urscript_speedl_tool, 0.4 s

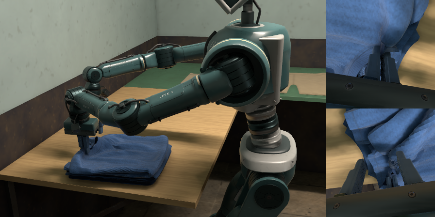R -282 571 1426, -5 98 -17, 97 1 -23, 52. L -297 608 1326, 2 99 10, -98 0 22, 4. Base. Camera 1489, -1 33 94, 100 3 0

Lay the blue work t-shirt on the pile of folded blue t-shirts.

speedl(in_tool([-0.010, 0.000, 0.012, 0.00, -0.05, 0.00]), a=5) # right
rq_move(134) # right
speedl(in_tool([0.000, 0.000, 0.000, 0.00, 0.00, 0.00]), a=5) # left
rq_move(242) # left
set_base([0.000, 0.000, 0.000])
